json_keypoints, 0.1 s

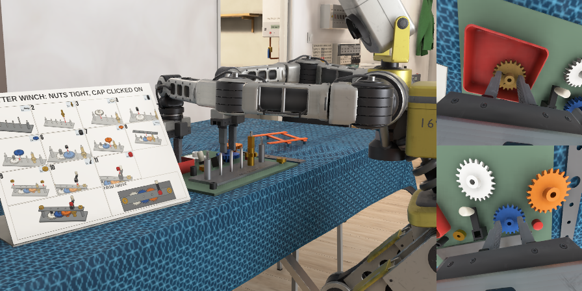R 505 -98 51, 0 0 -100, -22 -97 0, 34. L 595 84 37, 0 -1 -100, -22 -98 1, 33. Base. Camera -129 1415 367, 40 -90 -19, -92 -40 0
{"right": {"points": [504.9, -98.1, 170.8, 510.9, -71.6, 50.9, 498.9, -124.0, 50.8]}, "left": {"points": [594.3, 85.5, 156.7, 588.9, 58.3, 37.0, 600.7, 110.4, 36.5]}, "base": [0.0, 0.0, 0.000]}

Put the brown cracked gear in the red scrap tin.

{"right": {"points": [507.0, -97.8, 192.7, 512.9, -71.4, 72.7, 500.9, -123.8, 72.6]}, "left": {"points": [594.3, 85.8, 165.4, 588.2, 55.1, 45.7, 601.5, 113.6, 45.1]}}
